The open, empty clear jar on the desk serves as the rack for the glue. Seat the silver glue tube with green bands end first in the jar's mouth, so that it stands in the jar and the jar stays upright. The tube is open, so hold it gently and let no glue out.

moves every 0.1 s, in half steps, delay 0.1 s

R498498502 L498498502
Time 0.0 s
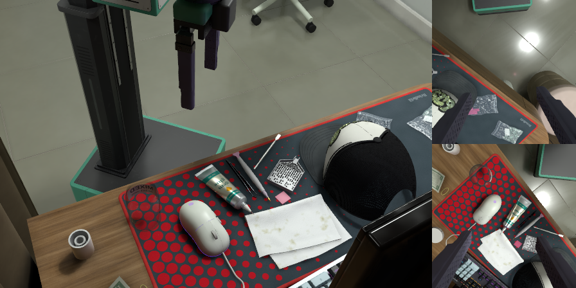C549 R499608371500600500533500594080e434561404 L563608457500600500533500595080e532562524

R500502502500502502500
R502510504502508504500
R504520504505516508500
R508530503509522511500
R510538503511526515500
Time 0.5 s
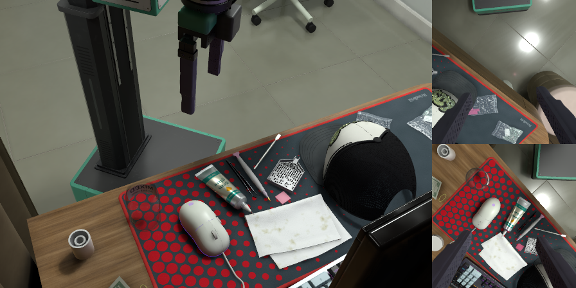C549 R500611371496600503540499592080e436560404 L563608457500600500533500595080e532562524

R510542503511528517500
R510542503511530517500
R512540503509530515500
R512540503509530515500
R512540503511530515500e549522480
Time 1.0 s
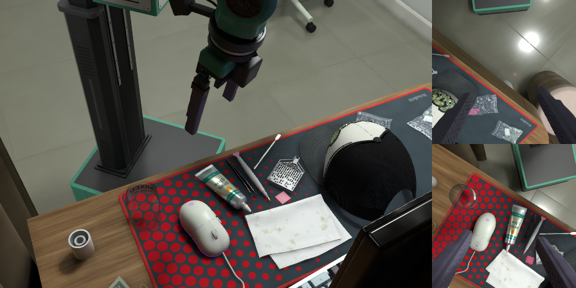C549 R504623371483597517564498577080e449561400 L563608457500600500533500595080e532562524

R510536503511526513500e540526479
R508528503507520511500
R504516504504512506500
R500504504502506502500
R498498504
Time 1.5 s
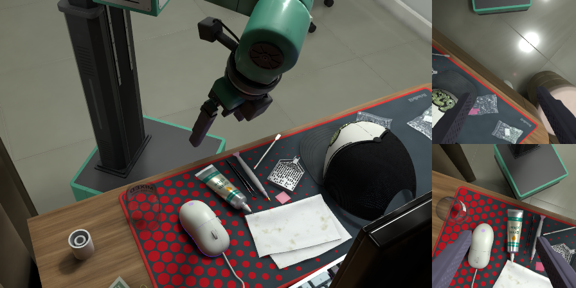C549 R506630371477593528577500564080e458565396 L564608457500600500533500595080e532562524

hold
hold
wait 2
R496496504
hold
hold
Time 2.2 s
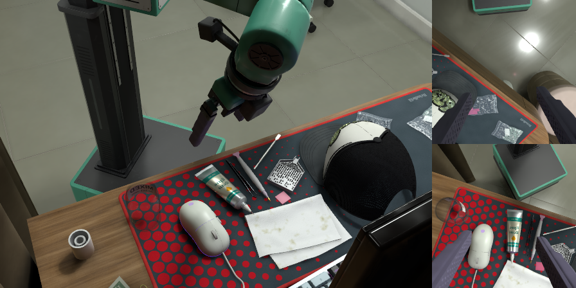C549 R506630372477593528577500564080e458565396 L564608457500600500533500595080e532562524

hold
R508512501
R518528499500500500468
R528548494
R535566491
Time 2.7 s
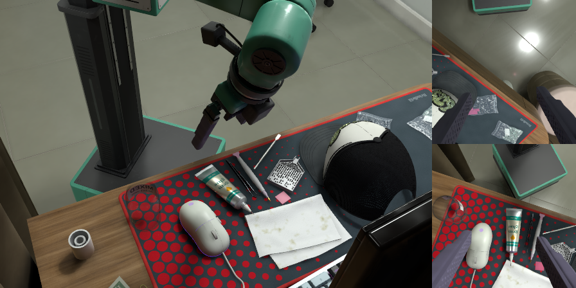C549 R508633371477593528577500564075e461566396 L563608457500600500533500595080e532562524

R539582491e545544484
R536588493498498498500e545548484
R528588496
R520582500
R508564505
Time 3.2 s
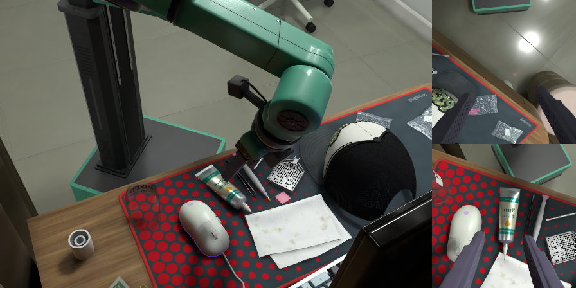C549 R517655369476593528577501564048e473576392 L564608457500600500533500595080e532562524

R500544506
R498520504
R498504502
hold
hold
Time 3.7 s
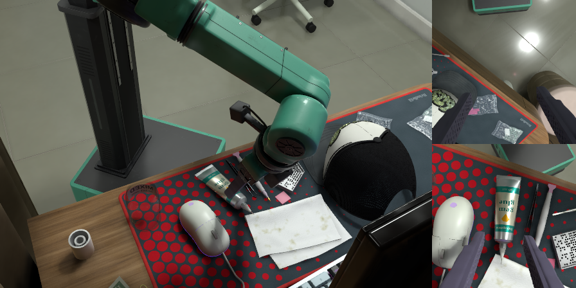C549 R519665369477593527577500564048e475581392 L563608457500600500533500595080e532562524

R496516504500500500497
R495536506500500500496
R493550509
R493554511500500500497
R493546511
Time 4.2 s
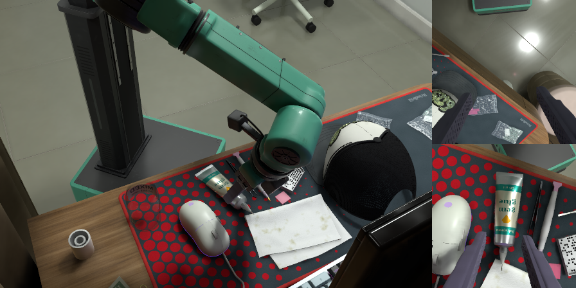C549 R518672370477593527577500564044e476583391 L563608457500600500533500595080e532562524

R495532508500500498497
R497514506
R498502502498500500497
hold
R498498502500500500497
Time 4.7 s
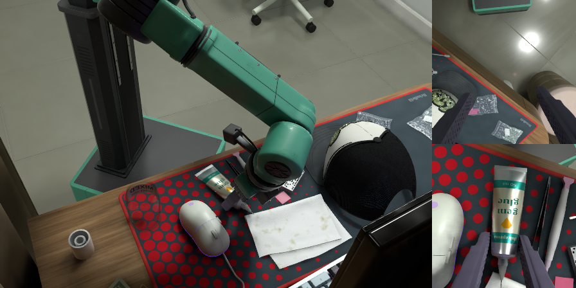C549 R517680371477593527577500564035e477586390 L563608457500600500533500595080e532562524

hold
R498498502500500500497
hold
R498494502
R498482502498500498500
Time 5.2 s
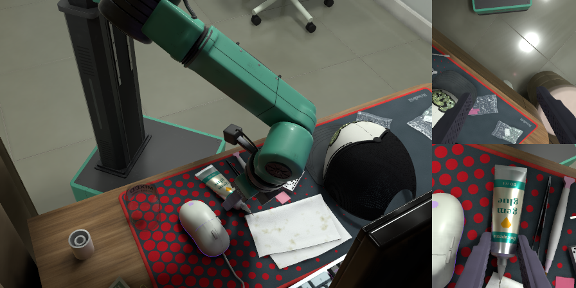C549 R517680371476593528577500564031e477586390 L563608457500600500533500595080e532562524

R498470502496500496500
R500458498487500489496e470460502
R504452496479500484509
R505454494474500480500
R505464494474500478497
